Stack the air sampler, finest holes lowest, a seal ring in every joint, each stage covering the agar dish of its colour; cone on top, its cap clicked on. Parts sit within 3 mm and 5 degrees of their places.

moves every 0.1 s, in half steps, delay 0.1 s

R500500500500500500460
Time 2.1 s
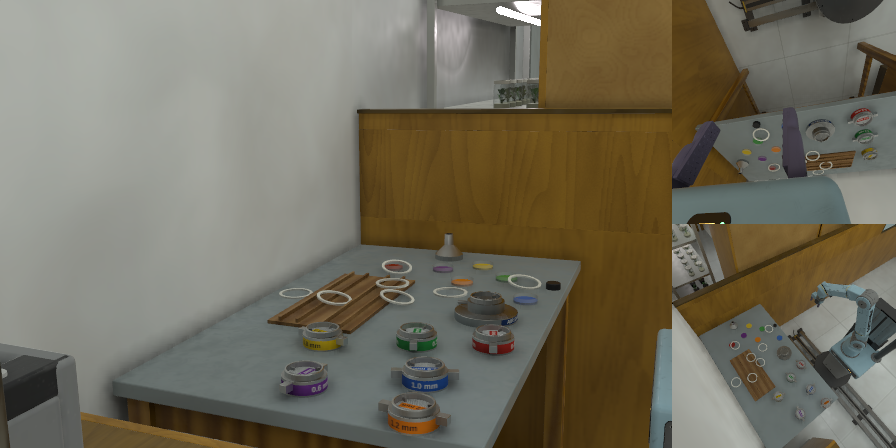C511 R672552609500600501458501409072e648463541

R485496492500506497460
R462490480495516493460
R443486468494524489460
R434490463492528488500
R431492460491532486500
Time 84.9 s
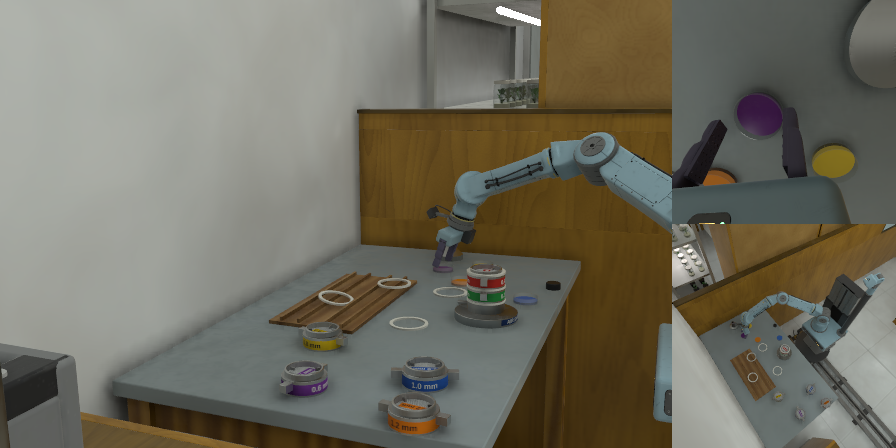C511 R572621734473594520556499583064e651550680

R500512500
R500506500
hold
hold
hold
R500500500499500501490
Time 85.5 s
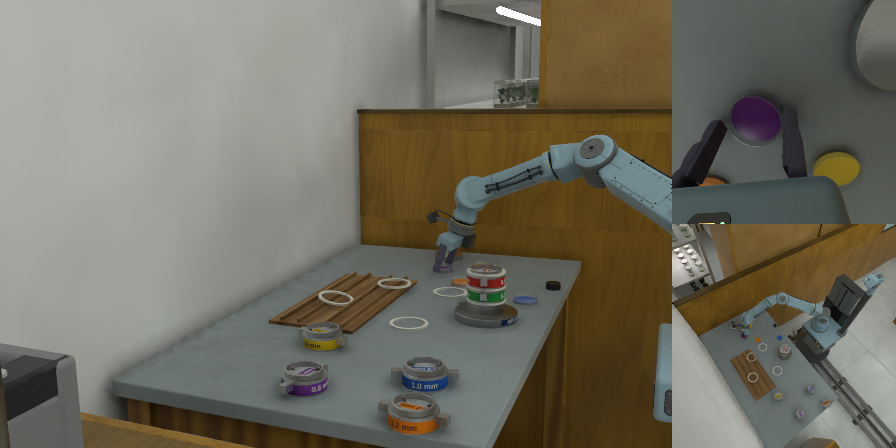C511 R572623734473594520556499583064e651551681

hold
R500500500
hold
R500500500500500500497
R500500500
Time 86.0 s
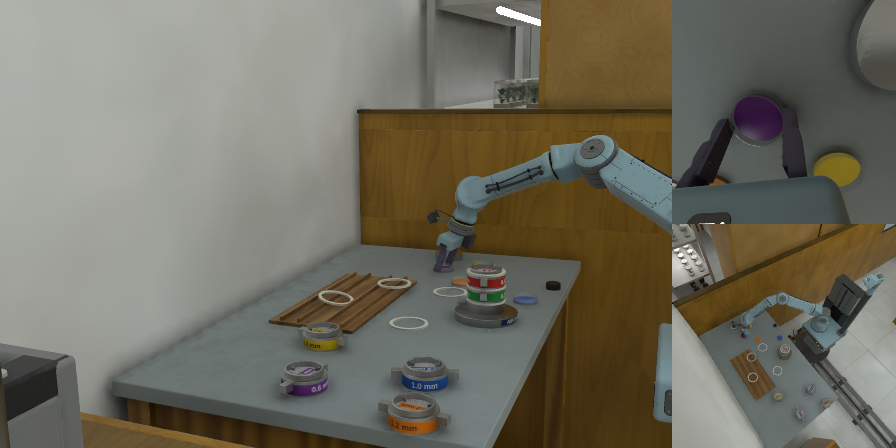C511 R572623734472594519556500583055e651551681

hold
hold
R500488500
R500476497
R501464484501498499500
R501458469501496499500
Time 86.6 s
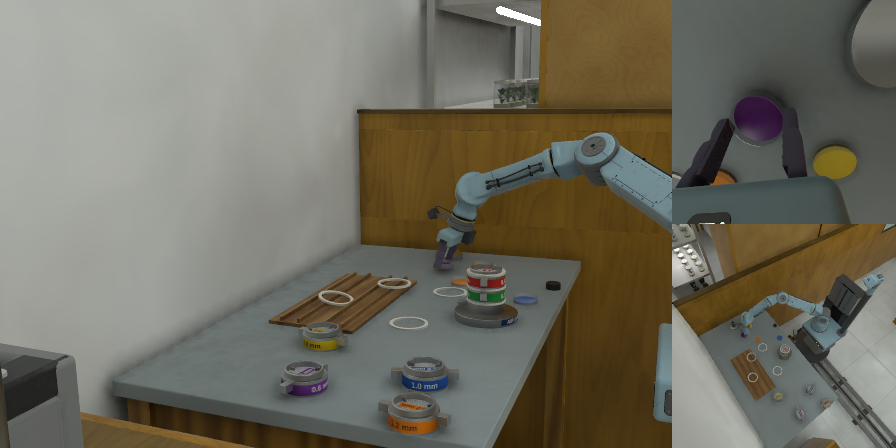C511 R572620733472594519556500583054e651550680

R501448445500492500500e527448484
R504448423499490501500e533436478
R505450408500486500500
R503456401500486500500
R504460399500486500500
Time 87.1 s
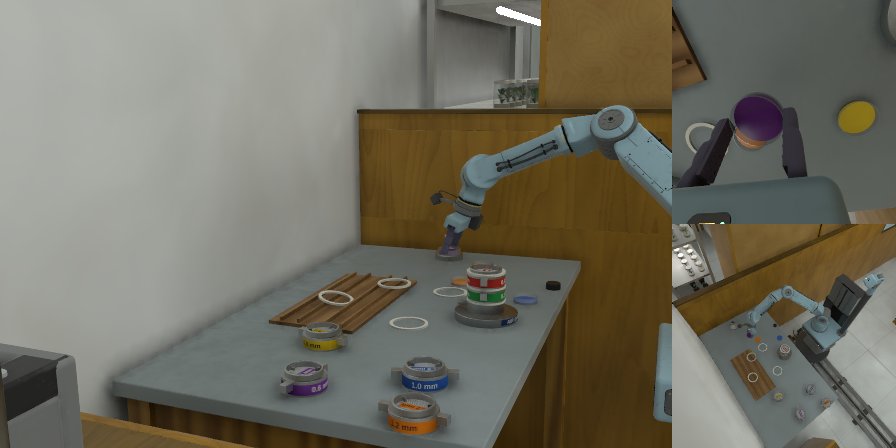C511 R573607714470594517548499588054e657534675

R506464401499486499500
R506468395499484499500
R504472394499484499500
R504474396499484501500
R506476395499484501500
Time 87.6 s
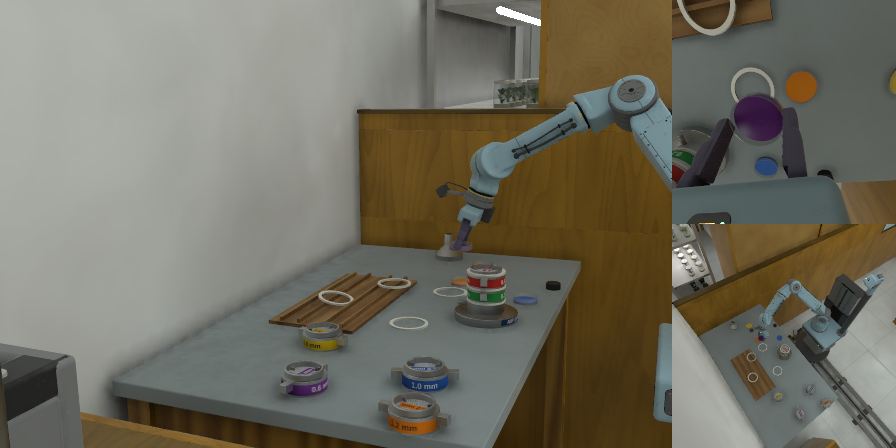C511 R574598686469594513535499594054e662518664

R506478395499484499500
R504482396499484499500e505466461
R503484395500486500500e502468462
R506488395500486500500e501468457
R504492396499486499500
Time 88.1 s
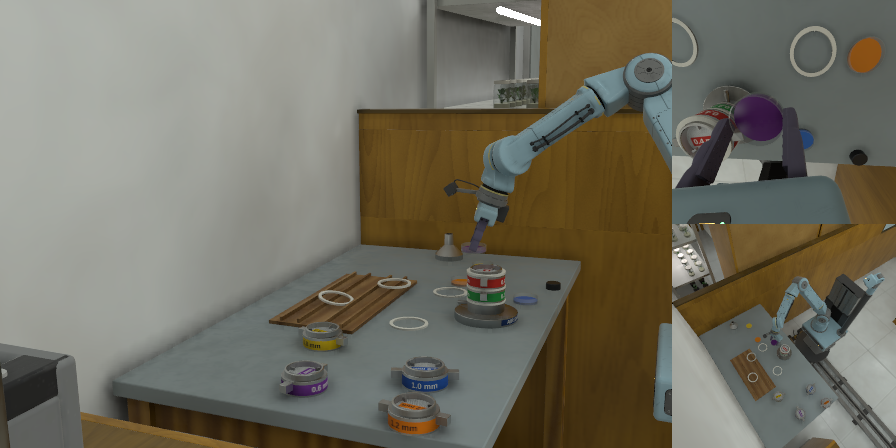C511 R575592655467594508520499598054e664505649

R505496402499488499500
R503500416500492500500
R504502442500494500500
R501502469
R501500490
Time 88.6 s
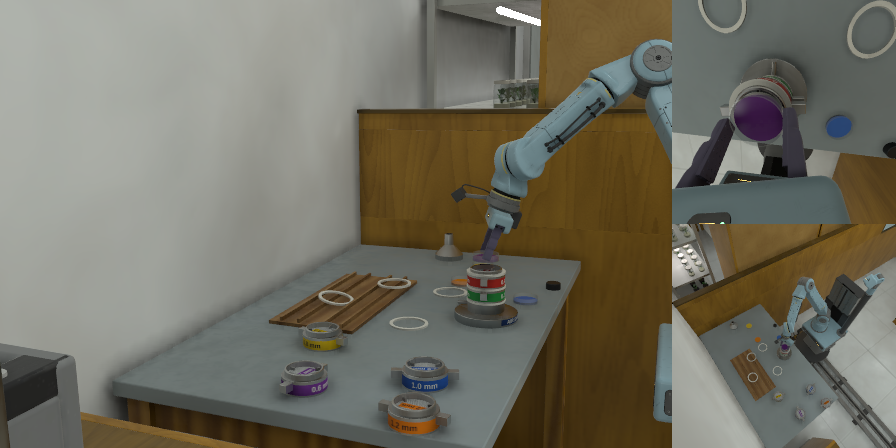C511 R576592636467594505513499599054e662500641

hold
hold
hold
R499510501
R499518501
R500520500
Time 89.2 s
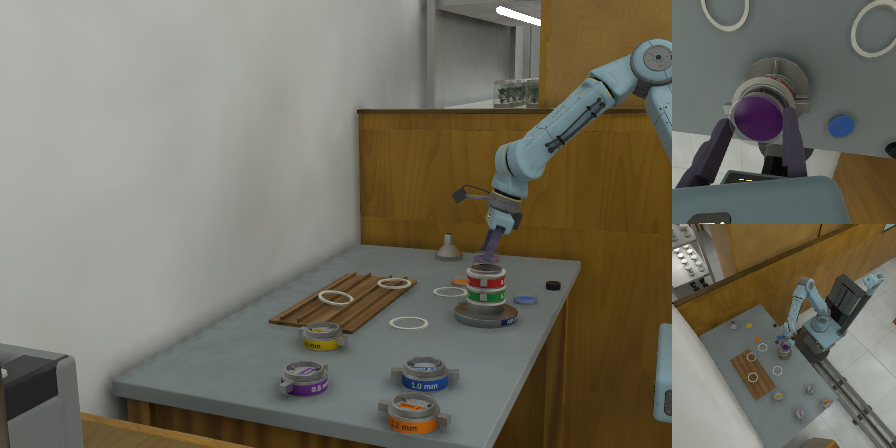C511 R576593635467594505513499599054e661500641

R500516500
R500512500
R501508501
R500504500
R500502500
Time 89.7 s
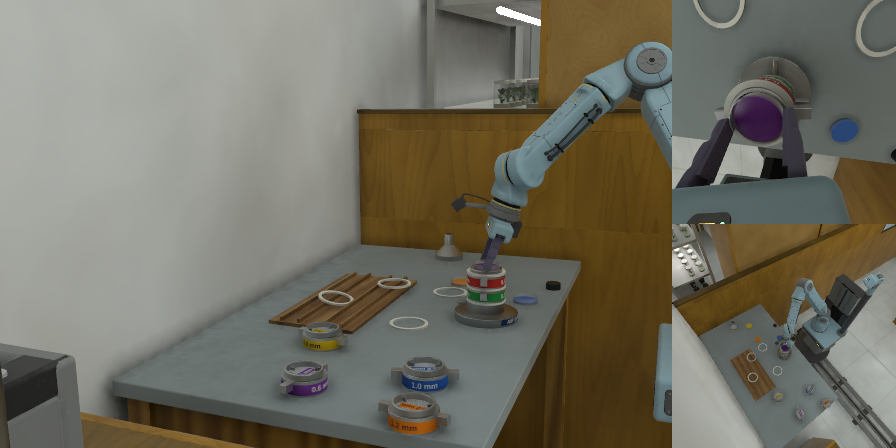C511 R576597636467594505513500599054e659501641

hold
hold
hold
R500500500500500500508
hold
hold
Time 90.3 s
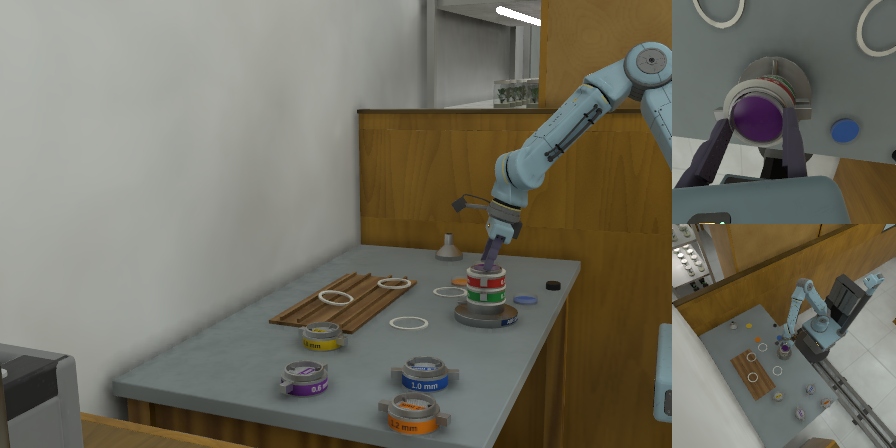C511 R576597636467594505513500599059e659501641

hold
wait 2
R500484503500500500510
R497470503
R487464491500498503500
R467470473500496503500
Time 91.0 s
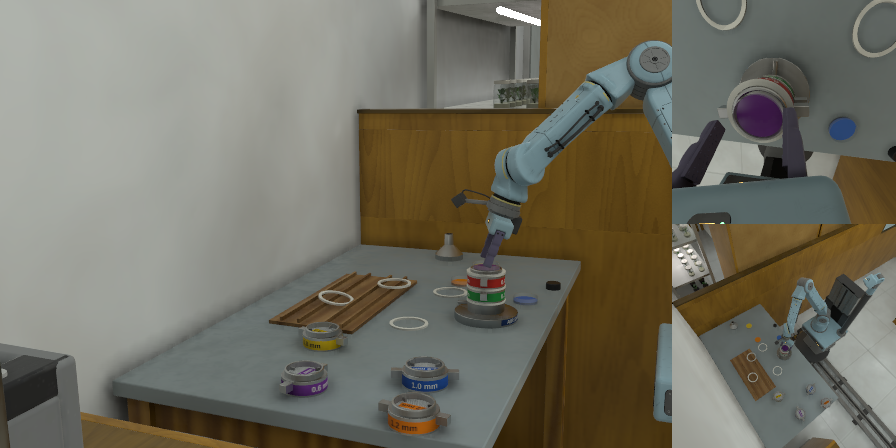C511 R576593636466594505513500599072e661500640

R445478453500494506500
R429490439500492506500
R421500429502492507500
R421508429500492508500
R420512428499490510500e427528486
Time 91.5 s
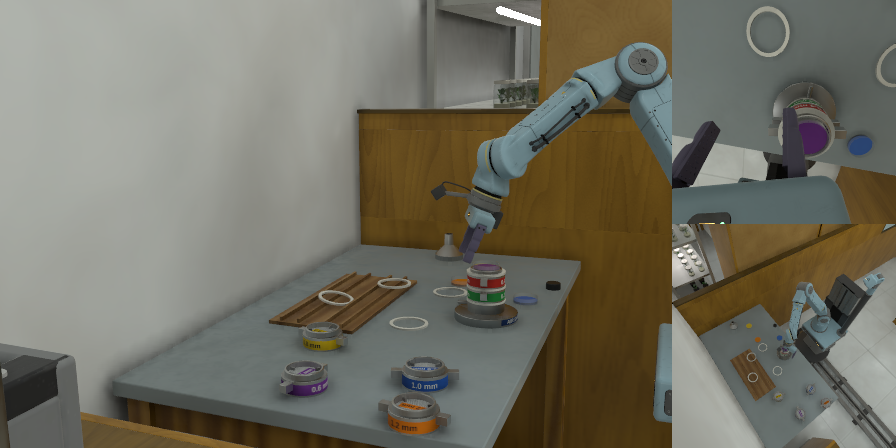C511 R561589623462592503507500600072e650502637

R418516429499490510500e423532484
R420520431500490508500e425532479
R420522428501490511500e425536473
R420524431501490511500
R421524432499488510500
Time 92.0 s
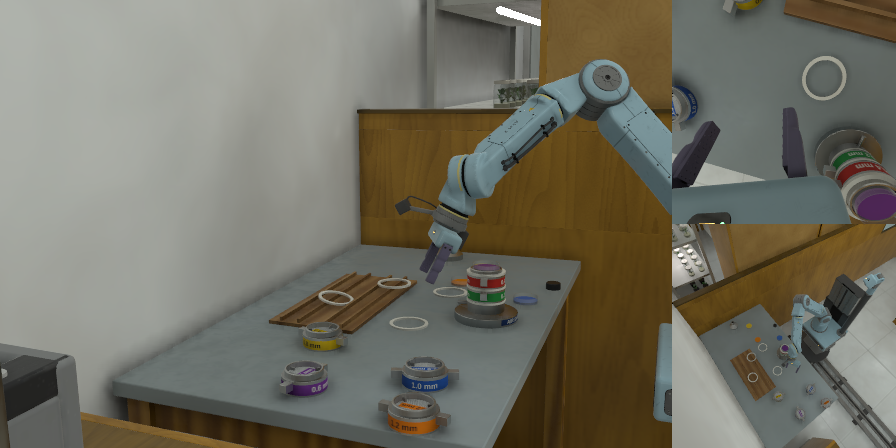C511 R539594603454589499498500600072e629511631

R420526431499488510500
R421528432499490510500
R423526431499490510500
R420528431499488510500
R420526431498488511500
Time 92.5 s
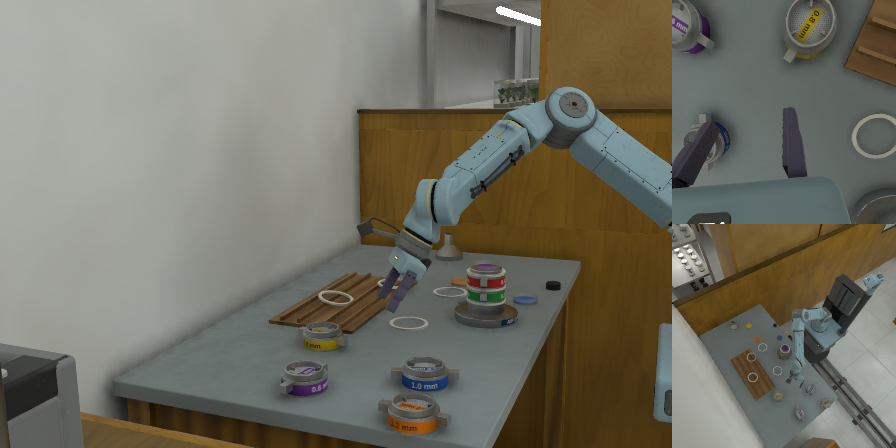C511 R517601584447585494488500599072e610524622

R421526432498490511500
R420524431499490510500
R421522432498490509500
R421518432498492509500
R423516436499492507500
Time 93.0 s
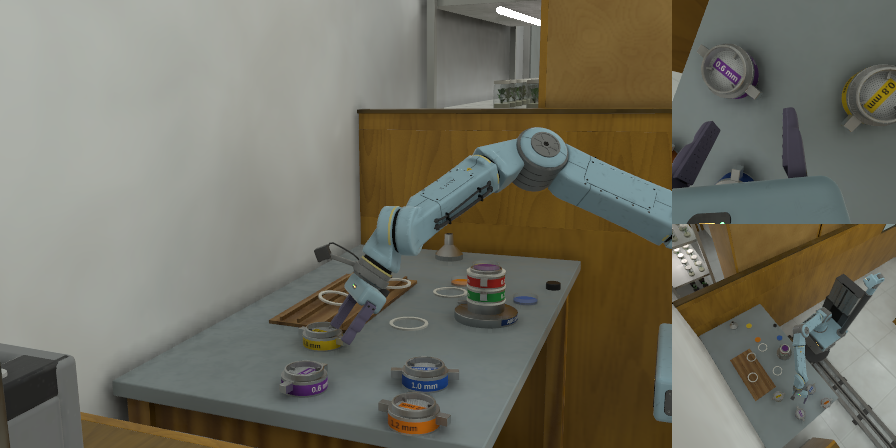C511 R495608565441580487478500598072e594543609

R436512445499494507500
R454508464499496504500
R476500481
R491502495
R499498501500500503500
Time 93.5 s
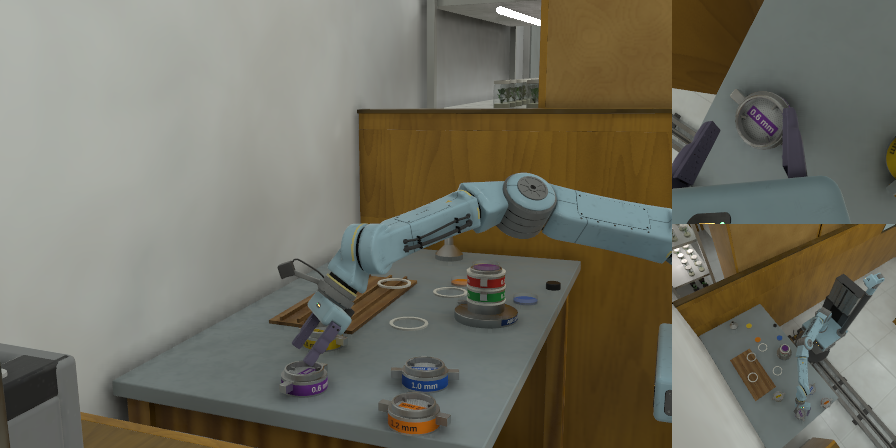C511 R481611552439577483473500596072e586561594

hold
hold
hold
hold
R501512501
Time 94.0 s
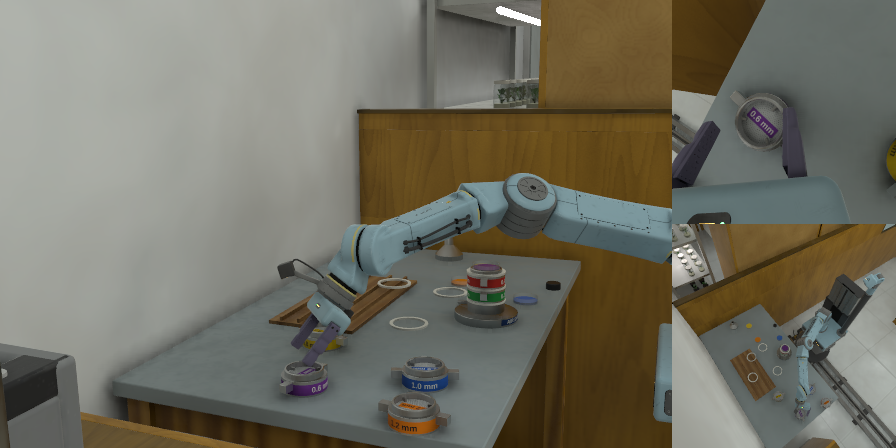C511 R481610552438577483473499596072e586560595

R500524503
R500528503
R500524500
R500518500
R500514500
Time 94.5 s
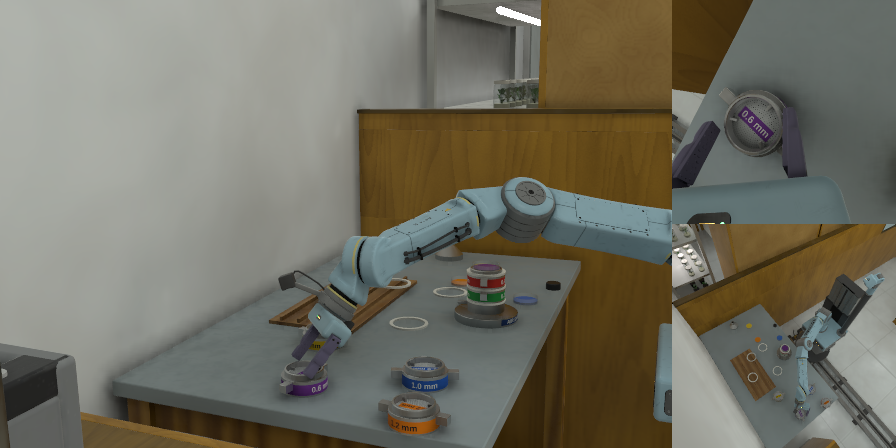C511 R481616552438577483473499596072e586562595

hold
hold
hold
R500500500500500500478
hold
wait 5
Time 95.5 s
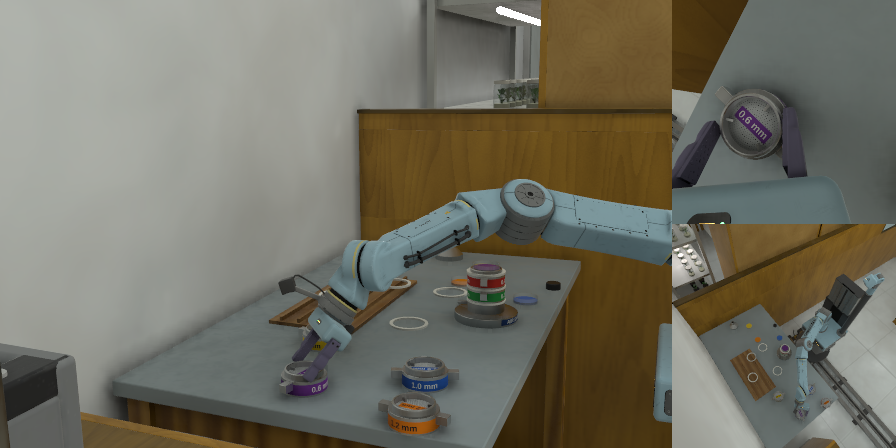C511 R481617552438577483473499596065e585563595

hold
hold
hold
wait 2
R500490500
R503478503
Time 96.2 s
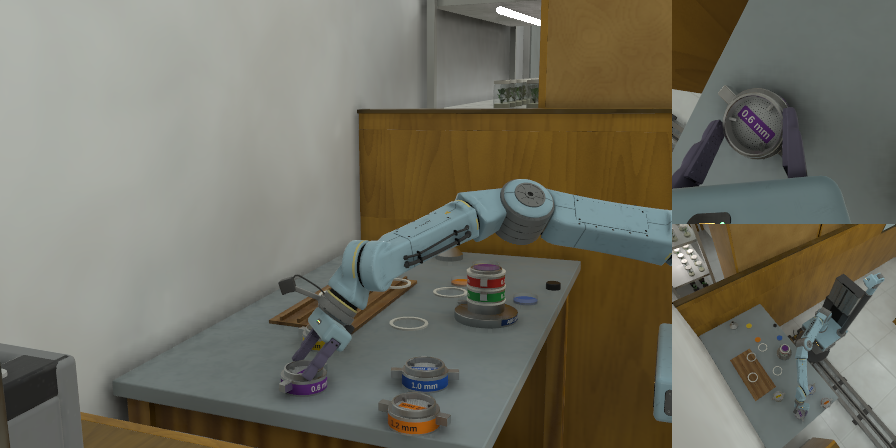C511 R481617552438577483473499596063e585563595

R516472515500502500500
R536476532500504500500
R555472549500506500500
R571470561499506499500
R579468565499508499500e553406561
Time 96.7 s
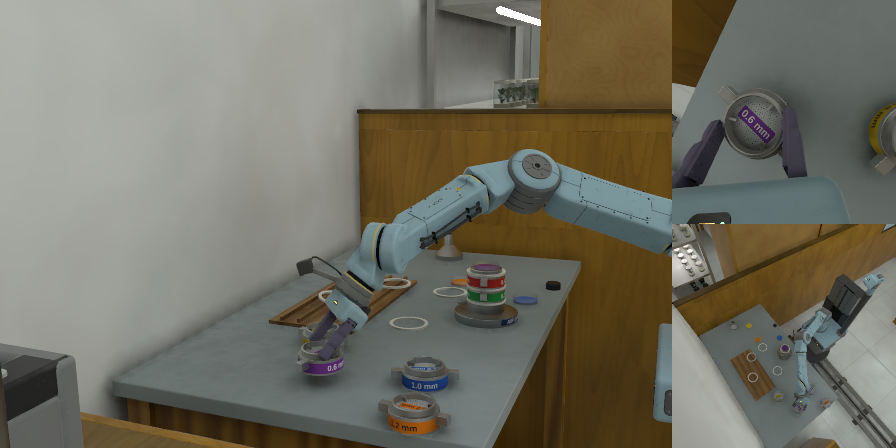C511 R490610560437576486477499597063e590550603

R579468568500510500500
R580464566500510500500
R577464567500510500500
R577462567500510500500
R579460568499510499500
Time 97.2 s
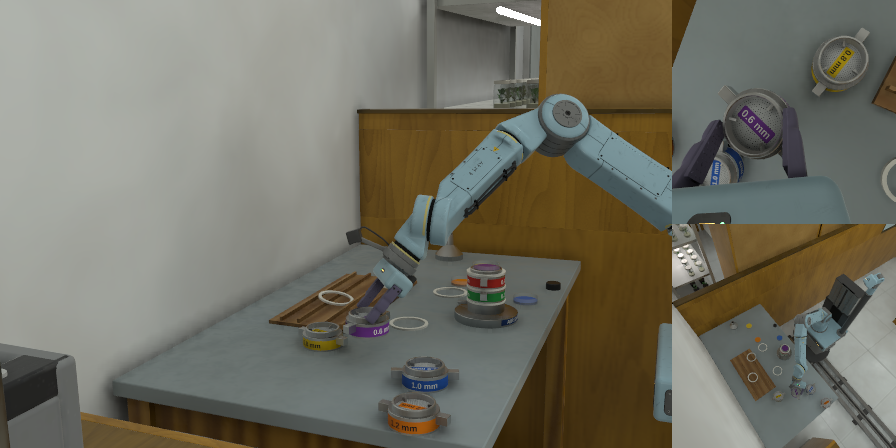C511 R511601579436576491485499599063e606525615

R577462567500512497500
R577462567501512499500e575438516
R577462564500510500500
R577462567500510500500
R577462567500512500500
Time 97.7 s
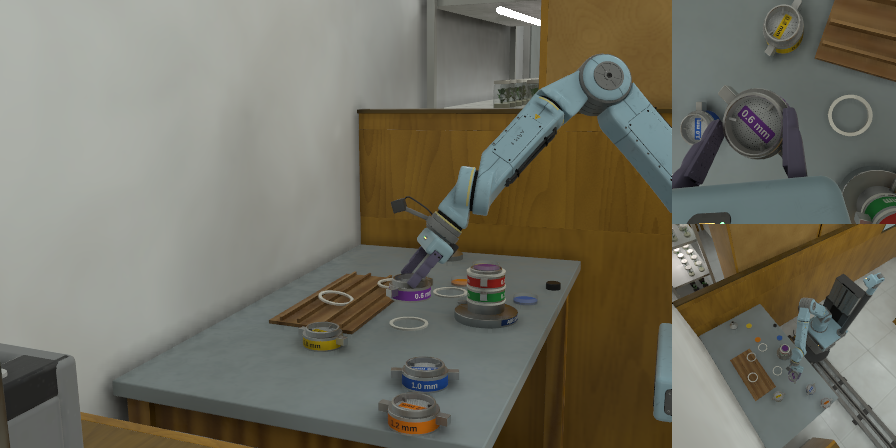C511 R533591597436576497495500600063e627507619

R577464567500512500500
R580466569500510500500
R579470568500510500500
R579476568500510500500
R580482569500510500500
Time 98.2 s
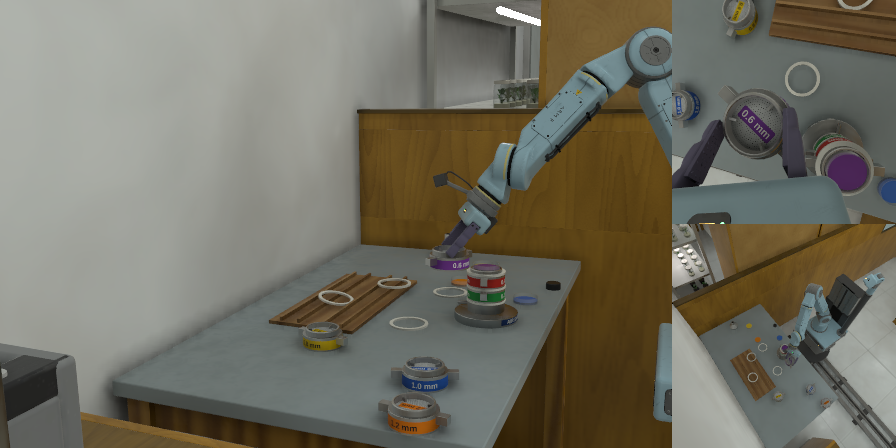C511 R555582615436576504505500600063e650494620

R576494568500508500500
R573504565500506500500
R561512555500506500500
R543518539
R521514519500502500500
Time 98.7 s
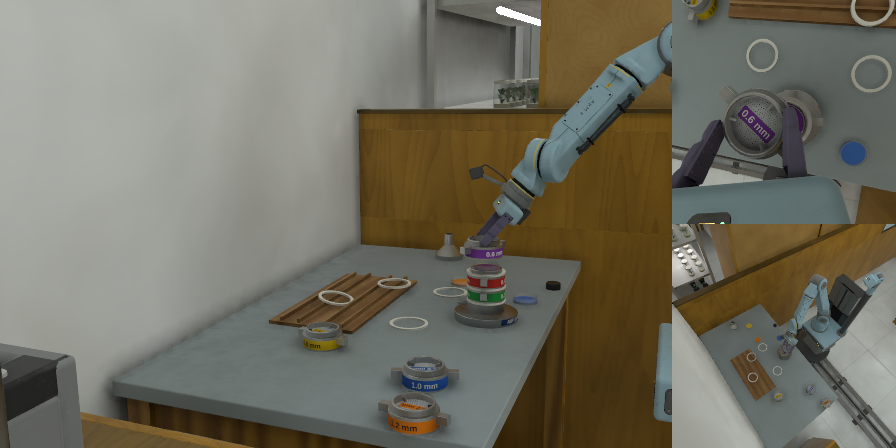C511 R574583632436576508512500599063e667490621

hold
hold
R500500500
hold
hold
R501504511
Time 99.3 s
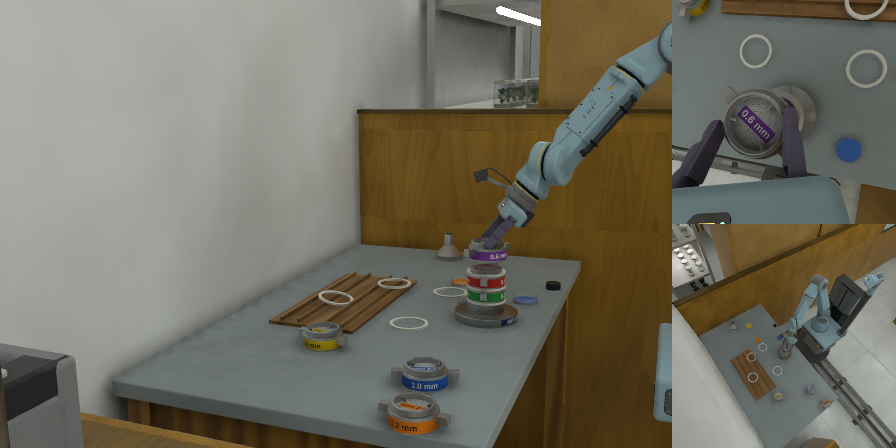C511 R576584633436576508513499599063e667490620

R503510521
R501514520
R500516508
R500518503
R500518500
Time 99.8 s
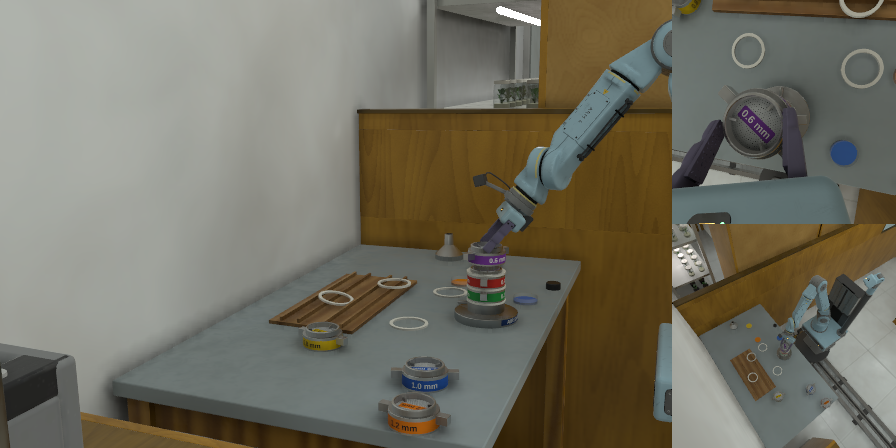C511 R576587637436576508512500599063e665490620

R500516500
R500512500
R501508501
R501506501
R501504501
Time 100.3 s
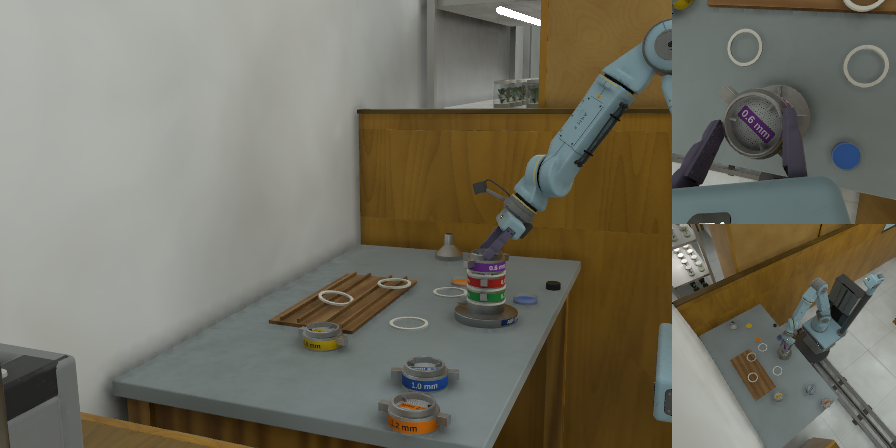C511 R576591637436576508513500599063e660490616

hold
R501502501
hold
hold
R500502500501500499510
hold
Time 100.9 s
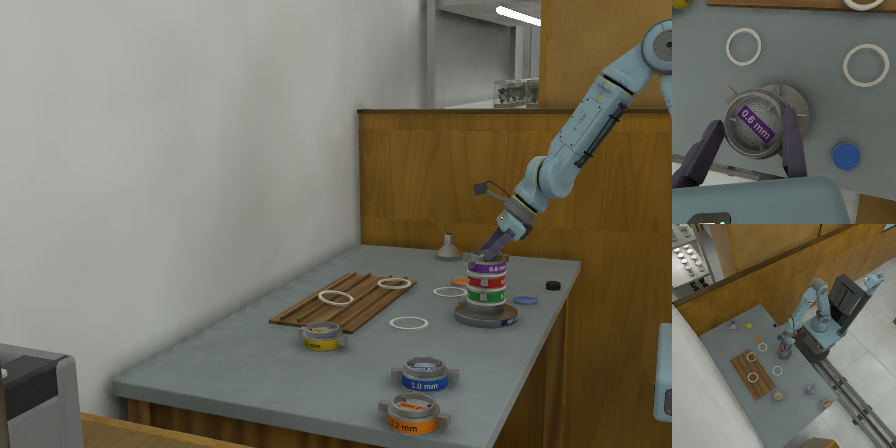C511 R576591637436576508513500599063e659490616

hold
R499502499500500500500
hold
hold
hold
